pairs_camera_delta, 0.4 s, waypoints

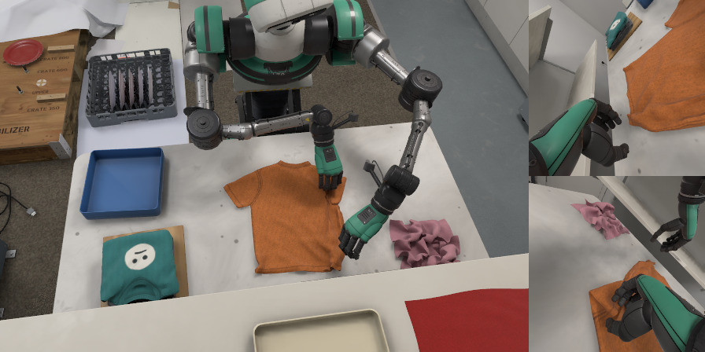R 203 7 1261, -3 51 86, 33 82 -47, 30, tips 15 24 124, 21 69 126, 4 69 126, -13 70 122, -27 72 109. L 245 180 1064, 11 73 67, 91 -35 23, 36, tips 15 -21 124, 21 -72 125, 4 -73 125, -13 -73 122, -27 -75 109. Base. Camera 1093, 2 -53 -85

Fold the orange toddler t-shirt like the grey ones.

R: position x=+1 y=+3 z=+5 grip=-1 index index_x=+0 index_y=+0 index_z=+0 middle middle_x=+0 middle_y=+0 middle_z=+0 ring ring_x=+1 ring_y=-1 ring_z=+0 little little_x=+0 little_y=+0 little_z=+0 | L: position x=+0 y=+0 z=+0 grip=-1 thumb thumb_x=+0 thumb_y=+0 thumb_z=+0 index index_x=+0 index_y=+0 index_z=+0 middle middle_x=+0 middle_y=+0 middle_z=+0 ring ring_x=+0 ring_y=+0 ring_z=+0 little little_x=+0 little_y=+0 little_z=+0 | base forward=+0 left=+0 turn_left=+0.0
